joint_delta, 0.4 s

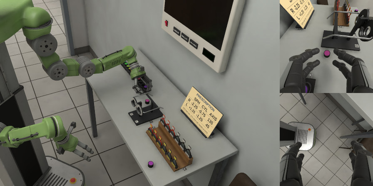R joints -15 -39 72 85 142 143 139, 384 -41 105, 4 31 -95, 99 12 9, 126, tips 18 -74 147, 18 74 147, -18 74 147, -18 -74 147. L joints 63 12 47 34 88 -118 39, 471 546 71, 63 -40 -66, -53 -85 0, 36, tips 18 26 147, 18 -26 147, -18 -26 146, -18 26 146. Torso joints 695. Base. Camera 945 -613 1100, -31 70 -64, 91 42 3

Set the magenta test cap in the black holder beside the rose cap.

L490506484496498514483500t500500499i500500500m500500500r500500500 B500500500
